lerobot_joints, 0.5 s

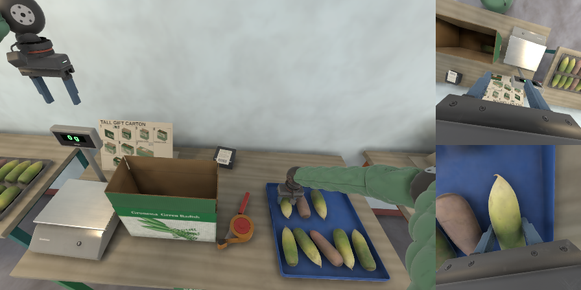R joints 64 65 -111 70 94 -43 24, 653 -730 28, 0 0 -100, 32 95 0, 53. L joints 91 28 -81 87 93 -102 40, 851 56 618, -7 3 -100, 34 94 0, 70. Torso joints 922. Base. Camera 235 -224 915, 70 -23 -68, -29 -96 2
{"right_j1.pos": 63.5, "right_j2.pos": 65.3, "right_j3.pos": -111.3, "right_j4.pos": 70.3, "right_j5.pos": 94.5, "right_j6.pos": -43.0, "right_j7.pos": 24.3, "right_grip.pos": 48, "left_j1.pos": 91.4, "left_j2.pos": 27.6, "left_j3.pos": -81.0, "left_j4.pos": 86.7, "left_j5.pos": 92.9, "left_j6.pos": -102.4, "left_j7.pos": 39.9, "left_grip.pos": 64, "t1.pos": 921.6, "forward.pos": 0.0, "left.pos": 0.0, "turn_left.pos": 0.0}

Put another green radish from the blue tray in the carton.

{"right_j1.pos": 72.6, "right_j2.pos": 72.3, "right_j3.pos": -111.7, "right_j4.pos": 82.6, "right_j5.pos": 88.6, "right_j6.pos": -50.8, "right_j7.pos": 26.4, "right_grip.pos": 45, "left_j1.pos": 91.5, "left_j2.pos": 27.7, "left_j3.pos": -80.9, "left_j4.pos": 86.9, "left_j5.pos": 93.0, "left_j6.pos": -102.5, "left_j7.pos": 40.0, "left_grip.pos": 64, "t1.pos": 920.3, "forward.pos": 0.0, "left.pos": 0.0, "turn_left.pos": 0.0}
